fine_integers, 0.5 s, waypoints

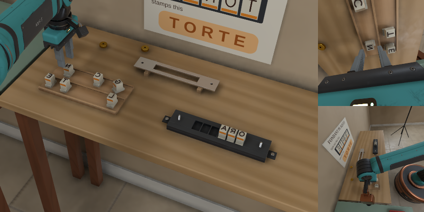R 753 116 69, 0 0 -100, -100 8 0, 35. Camera -122 -441 897, 67 21 -71, 32 -95 2
75292,11588,6928,-21277,23071,-11,3512

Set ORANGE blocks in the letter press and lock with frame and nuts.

75335,11381,3686,-21270,23070,-5,3512
